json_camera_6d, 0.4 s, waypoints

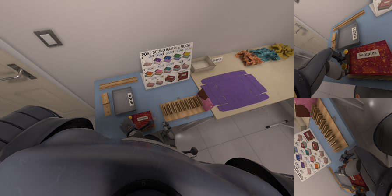R 110 161 603, -37 -84 40, 38 26 89, 16, tips 15 32 125, 24 62 125, 7 63 126, -9 40 66, -21 39 59. L -99 186 638, 1 45 89, 64 69 -35, 18, tips 15 -29 124, 24 -61 126, 6 -63 125, -9 -40 58, -20 -38 54. Base. Head 13 63. Camera 736, 0 -45 -89
{"right": {"position": [0.110, 0.161, 0.603], "rotation": [0.849, -0.480, -0.221, 0.377, 0.256, 0.890], "gripper": 0.016, "thumb": [0.015, 0.032, 0.125], "index": [0.024, 0.062, 0.125], "middle": [0.007, 0.063, 0.126], "ring": [-0.009, 0.040, 0.066], "little": [-0.021, 0.039, 0.059]}, "left": {"position": [-0.099, 0.186, 0.638], "rotation": [0.772, -0.570, 0.282, 0.636, 0.686, -0.354], "gripper": 0.018, "thumb": [0.015, -0.029, 0.124], "index": [0.024, -0.061, 0.126], "middle": [0.006, -0.063, 0.125], "ring": [-0.009, -0.040, 0.058], "little": [-0.020, -0.038, 0.054]}, "base": [0.000, 0.000, 0.000], "head": [0.234, 1.100]}

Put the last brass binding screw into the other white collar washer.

{"right": {"position": [0.110, 0.161, 0.603], "rotation": [0.849, -0.480, -0.221, 0.377, 0.257, 0.890], "gripper": 0.016, "thumb": [0.015, 0.032, 0.125], "index": [0.024, 0.062, 0.125], "middle": [0.006, 0.063, 0.125], "ring": [-0.009, 0.040, 0.066], "little": [-0.021, 0.039, 0.059]}, "left": {"position": [-0.100, 0.187, 0.641], "rotation": [0.821, -0.513, 0.250, 0.570, 0.732, -0.373], "gripper": 0.003, "thumb": [0.016, -0.038, 0.122], "index": [0.023, -0.057, 0.124], "middle": [0.006, -0.058, 0.124], "ring": [-0.010, -0.040, 0.058], "little": [-0.020, -0.038, 0.054]}, "base": [0.000, 0.000, 0.000], "head": [0.233, 1.100]}
